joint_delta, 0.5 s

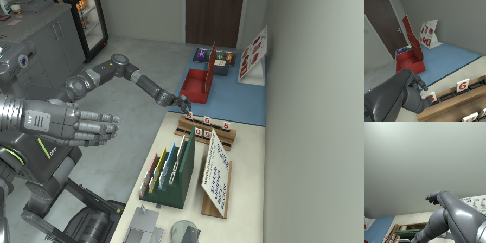R joints 112 38 -35 91 84 -101 87, 409 -152 730, 20 77 -60, 97 -23 3, 96, tips 15 -12 123, 21 106 124, 4 106 125, -13 107 122, -28 104 102. L joints 35 79 -55 102 25 -72 129, 443 565 126, 40 6 -91, -10 -99 -11, 8, tips 15 -30 124, 15 -63 126, 7 -43 74, -10 -41 65, -21 -39 59. Torso joints 381. Base. Camera 710 -496 1106, -20 69 -70, 96 27 -1

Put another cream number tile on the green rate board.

L485485493483481514515492t500493500i501509500m500500500r500500500l500500500 B500500500
